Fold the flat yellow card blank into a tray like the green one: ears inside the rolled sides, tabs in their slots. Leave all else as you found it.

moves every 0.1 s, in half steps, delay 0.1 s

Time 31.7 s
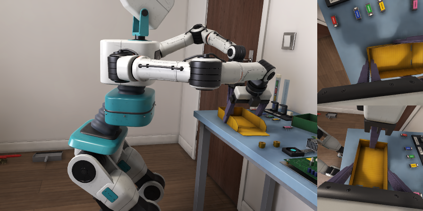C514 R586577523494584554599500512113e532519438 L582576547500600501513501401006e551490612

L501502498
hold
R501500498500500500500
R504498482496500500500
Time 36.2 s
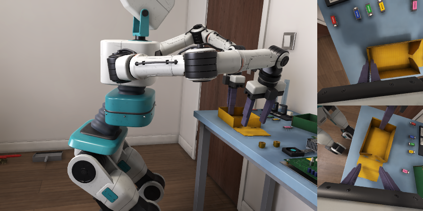C514 R591568490497592538588485544069e525514430 L582576547500600500514500401006e551490613

R510508433514404456460e488554481
R506526455514402456461
R503538480514402456500 L500486500
R501544498513408458500 L500466500
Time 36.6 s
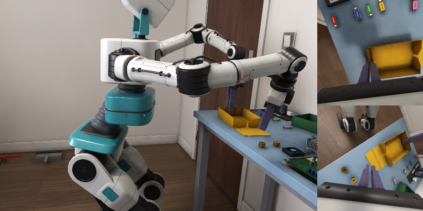C514 R593571477496588547528456585000e523524428 L582576547500600500514500401006e551489613

R500530506508438473500 L500466500
R499512504502476488500
hold
R501500498 L500500500
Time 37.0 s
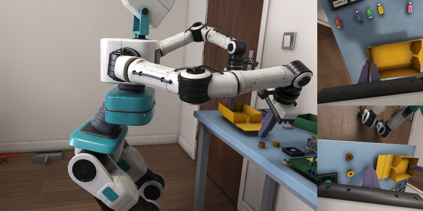C514 R593576478493587550487450586000e524527429 L582571547500600500514500401006e550487613

hold
R499500502
R496500516
R494502532 L501500498
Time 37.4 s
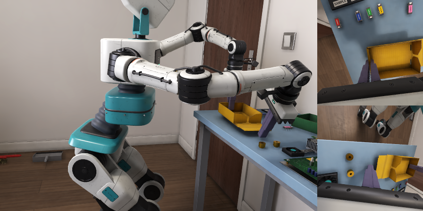C514 R593576479493587549488450586000e524527429 L582571547500600500514500401006e550487613

R497502531 L501514498
R497500518499500502536 L500530500
R497488518 L501528498
R496476522 L500516496
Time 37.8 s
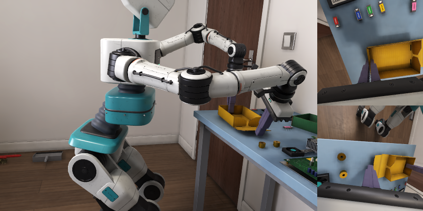C514 R592575484493587549488451586000e525527430 L582575548500600501514501401006e551489613

R495462530 L500506496
R494456538
R494460545 L501502498
R494472551
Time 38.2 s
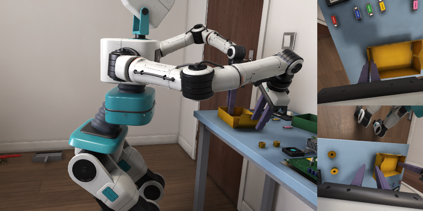C514 R591567491493587549488451586036e527524432 L582576547500600500514500401006e552490613

R492486557
R492498561
R492516555
R493530547502500501494
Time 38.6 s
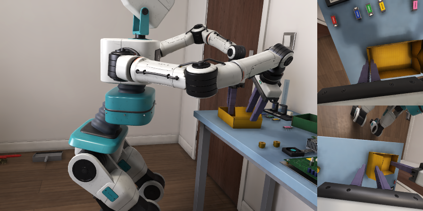C514 R589566504493587549488451586036e530524435 L582576547500600500514500401006e552490613

R495536526
R499534508500500500486
R501532498488500498500
R501524496474498497493
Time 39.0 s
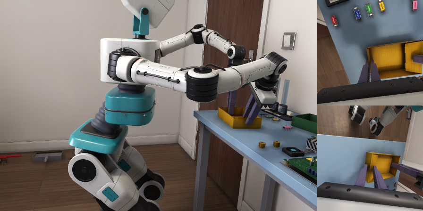C514 R589573507494588547488453587022e530527436 L582576547500600500514500401006e552490613

R500516496463500495500
R500514496462500494500e523466530
R500510494463500495500e523466534
R503504493463500495500e522466538
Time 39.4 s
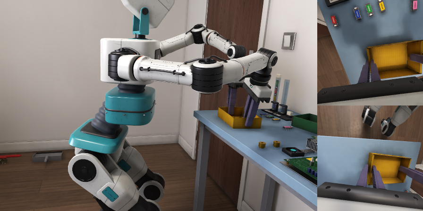C514 R589575507497598521486479597016e535520443 L582576547500600500514500401006e552489613

R503500493467500496500
R501498492472500496484
R501498492480500497500
hold
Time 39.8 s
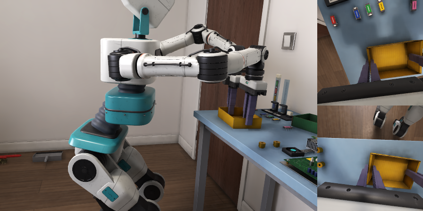C514 R589574506500600501486499599015e539515450 L582576547500600500514500401006e552490613

R502500494
R502502494
hold
hold
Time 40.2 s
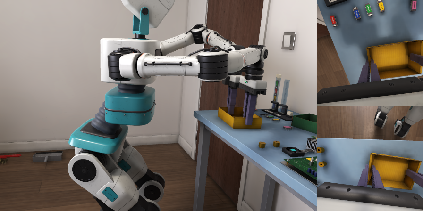C514 R589574506500600502486498599012e539515450 L582576547500600500514500401006e552490613

hold
hold
hold
hold
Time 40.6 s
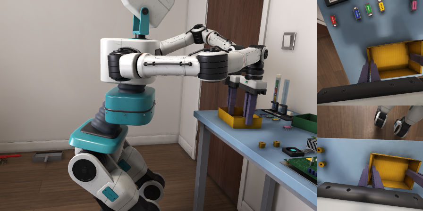C514 R589574506500600502486498599012e539515450 L582576547500600500514500401006e552490613

hold
hold
hold
R502500494496500499508
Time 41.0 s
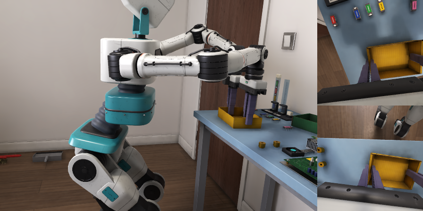C514 R589574506500600502486498599012e539515450 L582576547500600500514500401006e552490613

hold
R501498492
R501498492496500499508
R501498498498500499497
